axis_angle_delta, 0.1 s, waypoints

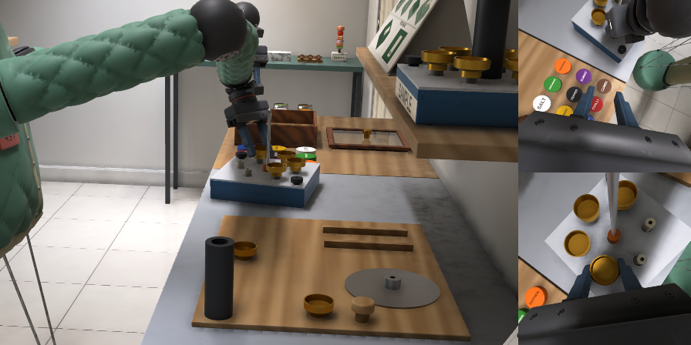R 618 389 85, 35 -34 -88, -70 -71 0, 46. L 571 599 198, 12 -47 -88, -97 -25 1, 37. Base. Camera 712 -1442 547, -5 96 -27, 100 6 3

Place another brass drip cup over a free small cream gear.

right position: 0.0 0.1 -0.7; rotation: 0.21 0.75 -0.63 0.6; gripper: 3.5
left position: 0.0 0.0 0.0; rotation: 0.27 0.07 -0.96 0.2
base: 0.0 0.0 0.0
